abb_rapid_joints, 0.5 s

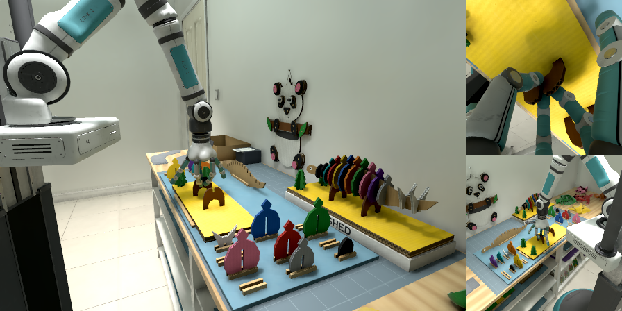R joints -27 34 125 8 20 94, 431 201 76, 0 6 -100, 25 -97 -5, 10, tips 0 -16 147, 90 -29 145, 8 9 145, -8 9 145, -100 -33 140. Torso joints 750. Base. Camera 435 -670 371, 12 97 -22, 99 -13 -1
MoveAbsJ [-26.6,33.7,124.7,8.3,20.4,94.4], vmax, fine, tool0;
g_MoveTo 10.1;
Set_thumb [0.0,-15.5,147.2];
Set_index [90.2,-29.0,145.0];
Set_middle [8.3,8.7,145.3];
Set_ring [-7.6,8.7,145.2];
Set_little [-100.4,-32.7,139.7];
Set_torso [749.9];
Set_base [0.0,0.0,0.0];

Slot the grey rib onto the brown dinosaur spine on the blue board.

MoveAbsJ [-25.1,27.1,126.1,6.8,25.5,94.5], vmax, fine, tool0;
g_MoveTo 13.3;
Set_thumb [0.0,-15.5,147.5];
Set_index [111.6,-35.9,129.7];
Set_middle [8.3,12.0,146.4];
Set_ring [-8.7,11.9,146.3];
Set_little [-111.9,-36.0,129.2];
